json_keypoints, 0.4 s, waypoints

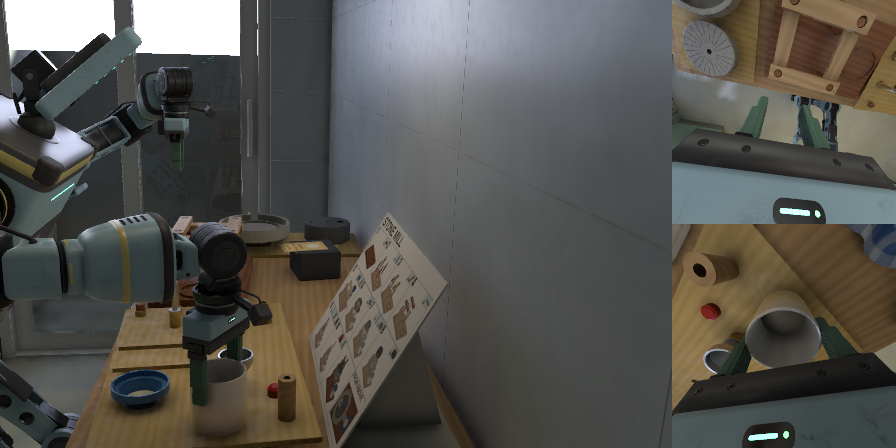R 506 -470 877, -2 0 -100, -49 -87 1, 83. L 371 316 1081, 0 1 -100, -2 -100 -1, 44. Base. Camera 561 -1394 1358, 12 96 -24, 99 -12 3
{"right": {"points": [507.6, -469.5, 997.2, 530.9, -425.1, 876.6, 480.3, -515.0, 877.8]}, "left": {"points": [371.3, 314.6, 1200.8, 370.9, 284.2, 1080.4, 371.9, 348.3, 1081.3]}, "base": [0.0, 0.0, 0.000]}

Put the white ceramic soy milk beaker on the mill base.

{"right": {"points": [505.5, -445.8, 1058.9, 526.2, -405.4, 938.4, 481.2, -487.0, 939.3]}, "left": {"points": [371.1, 314.8, 1200.9, 370.7, 284.4, 1080.5, 371.7, 348.4, 1081.4]}, "base": [0.0, -0.3, 0.000]}
